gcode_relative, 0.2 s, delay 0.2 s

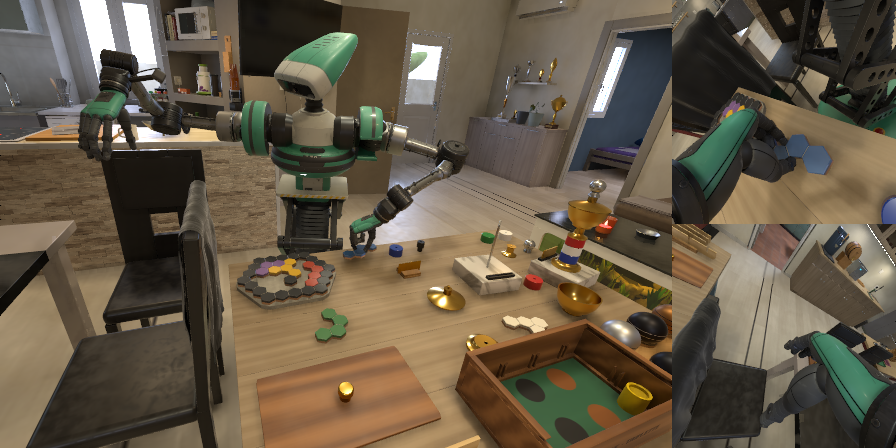R 465 -452 371, 0 0 -100, 100 0 0, 96, tips 15 -12 123, 21 106 124, 4 106 125, -13 107 122, -28 104 102. L 332 177 49, 1 0 -100, 24 97 0, 8, tips 15 -31 124, 15 -64 125, 7 -44 65, -10 -41 58, -21 -40 53. Base. Camera 1247 59 551, -91 3 -41, 1 100 5

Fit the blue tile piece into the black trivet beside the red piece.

T2 G91 G1 X25.5 Y-47.1 Z1.0 A-0.2 B0.1 C15.4 S0.0
T2 M100 (thumb) 1.2 -3.1 -1.1
T2 M100 (index) 0.9 3.1 -1.1
